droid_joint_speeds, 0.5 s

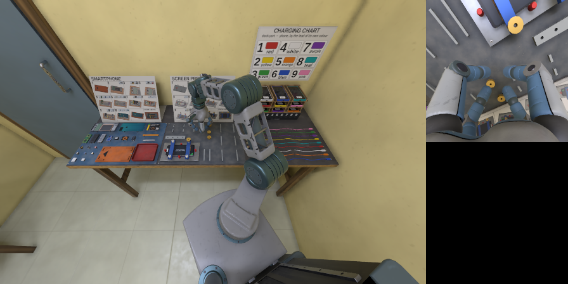R joints 61 -70 33 87 -1 61 23, 574 -74 94, 0 0 -100, 97 -23 0, 36, tips 0 -28 157, 28 0 158, 0 28 157, -28 0 158. Torso joints 535. Base. Head -27 52. Camera 8 130 717, 55 -28 -79, -45 -89 0

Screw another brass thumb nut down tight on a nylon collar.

[0.11, 0.11, 0.21, -0.13, 0.01, -0.09, -1.44, 0.77, 0.000, 0.000, 0.000, 0.000, 0.000, 0.000, 0.000, 0.000, 0.000, 0.000, 0.000, 0.000, -0.002, 0.000, 0.000, 0.000, 0.00, 0.00]
